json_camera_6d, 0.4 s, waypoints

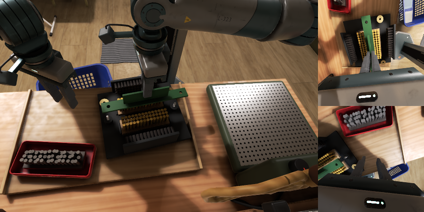R -278 -17 542, -9 52 85, -93 -36 12, 43. L -36 -42 530, -9 52 85, -28 -83 48, 5. Base. Camera 590, 10 -52 -85
{"right": {"position": [-0.278, -0.017, 0.542], "rotation": [-0.368, 0.773, -0.517, -0.926, -0.357, 0.124], "gripper": 0.043}, "left": {"position": [-0.036, -0.042, 0.530], "rotation": [-0.956, 0.195, -0.219, -0.280, -0.831, 0.480], "gripper": 0.005}, "base": [0.000, 0.000, 0.000]}

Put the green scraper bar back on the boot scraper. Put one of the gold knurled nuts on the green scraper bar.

{"right": {"position": [-0.319, -0.012, 0.534], "rotation": [-0.198, 0.824, -0.531, -0.975, -0.220, 0.023], "gripper": 0.043}, "left": {"position": [-0.050, -0.019, 0.556], "rotation": [-0.955, 0.191, -0.226, -0.280, -0.829, 0.484], "gripper": 0.000}, "base": [0.000, 0.000, 0.000]}
